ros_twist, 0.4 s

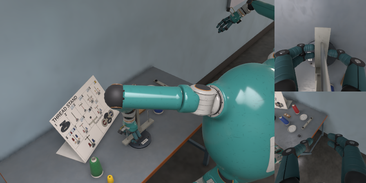R 609 -426 382, 45 55 -71, 78 -63 1, 39, tips 0 -29 145, 12 28 147, -12 28 147. L 335 412 56, 0 -2 -100, 96 29 0, 29, tips 0 25 129, 12 -21 131, -12 -21 130. Base. Camera -508 783 1088, 71 -36 -61, -48 -87 -5

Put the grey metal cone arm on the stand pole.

right_twist: {linear: {x: 0.000, y: 0.000, z: 0.000}, angular: {x: 0.00, y: 0.00, z: 0.00}}
right_gripper: {position: 0.040}
right_thumb: {thumb_x: 0.000, thumb_y: 0.000, thumb_z: 0.000}
right_index: {index_x: 0.000, index_y: 0.000, index_z: 0.000}
right_middle: {middle_x: 0.000, middle_y: 0.000, middle_z: 0.000}
left_twist: {linear: {x: 0.001, y: -0.001, z: 0.002}, angular: {x: 0.00, y: 0.00, z: 0.00}}
left_gripper: {position: 0.045}
left_thumb: {thumb_x: 0.000, thumb_y: 0.013, thumb_z: 0.000}
left_index: {index_x: 0.000, index_y: -0.018, index_z: 0.000}
left_middle: {middle_x: 0.000, middle_y: -0.018, middle_z: 0.000}
cmd_vel: {linear: {x: 0.000, y: 0.000}, angular: {z: 0.000}}
